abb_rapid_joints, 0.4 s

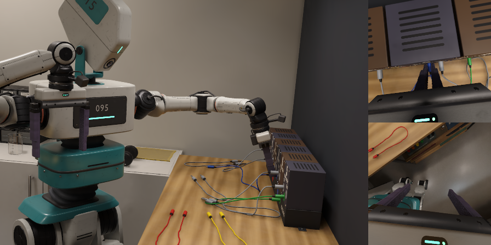R joints 114 57 -71 129 -54 110 -100, 280 -220 244, 0 0 -100, 0 -100 0, 128. L joints 36 88 -30 99 -106 84 -130, 440 573 87, 25 22 -94, 64 -77 0, 11. Torso joints 385. Base. Camera 1340 -816 552, -69 70 -18, 70 71 6
T_ROB_R: MoveAbsJ [113.6,57.2,-71.4,128.6,-54.1,110.0,-99.8], vmax, fine, tool0;
T_ROB_R: g_MoveTo 128.0;
T_ROB_L: MoveAbsJ [36.0,87.6,-30.3,98.9,-106.1,83.6,-129.9], vmax, fine, tool0;
T_ROB_L: g_MoveTo 10.6;
Set_torso [385.0];
Set_base [0.0,0.0,0.0];

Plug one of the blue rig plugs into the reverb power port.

T_ROB_L: MoveAbsJ [36.0,87.7,-30.3,99.1,-106.0,83.7,-129.8], vmax, fine, tool0;
T_ROB_L: g_MoveTo 21.6;
Set_base [-0.2,-0.1,0.0];
